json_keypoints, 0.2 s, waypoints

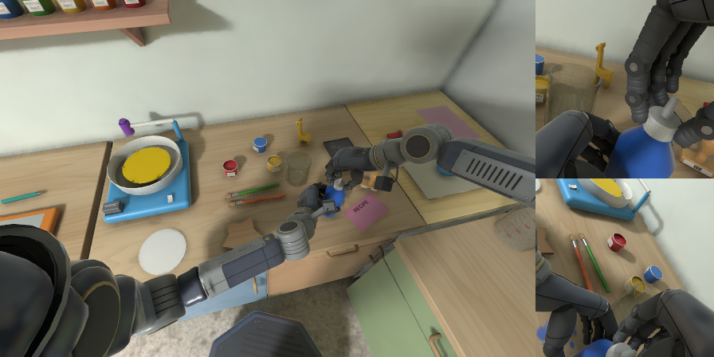R 504 -99 149, 0 0 -100, 42 91 0, 20, tips 14 29 124, 22 64 125, 3 64 126, -12 59 122, -28 61 110. L 504 -95 64, 42 -70 -57, -87 -49 -3, 48, tips 16 -16 125, 21 -79 125, 4 -78 126, -12 -73 122, -27 -72 109. Camera 105 14 667, 58 12 -80, 20 -98 0
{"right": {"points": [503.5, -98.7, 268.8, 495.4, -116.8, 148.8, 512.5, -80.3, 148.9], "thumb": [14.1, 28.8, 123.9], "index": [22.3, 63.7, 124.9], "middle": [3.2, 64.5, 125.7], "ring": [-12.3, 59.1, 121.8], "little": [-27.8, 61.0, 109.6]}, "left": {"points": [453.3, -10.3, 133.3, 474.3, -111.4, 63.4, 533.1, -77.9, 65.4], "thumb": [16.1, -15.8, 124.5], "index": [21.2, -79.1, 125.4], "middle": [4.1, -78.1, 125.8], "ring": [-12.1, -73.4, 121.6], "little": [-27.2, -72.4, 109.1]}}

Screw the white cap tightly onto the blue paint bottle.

{"right": {"points": [504.5, -98.3, 268.2, 497.1, -108.1, 148.2, 512.4, -88.1, 148.2], "thumb": [17.1, 57.7, 112.9], "index": [20.6, 48.7, 119.9], "middle": [4.4, 51.0, 120.3], "ring": [-12.4, 59.8, 121.8], "little": [-27.7, 61.0, 109.6]}, "left": {"points": [453.1, -10.4, 132.6, 480.7, -107.7, 62.7, 526.7, -81.5, 64.5], "thumb": [15.5, -52.5, 114.3], "index": [20.5, -58.0, 121.2], "middle": [4.4, -64.5, 122.4], "ring": [-11.7, -69.0, 120.7], "little": [-27.2, -72.3, 109.1]}}
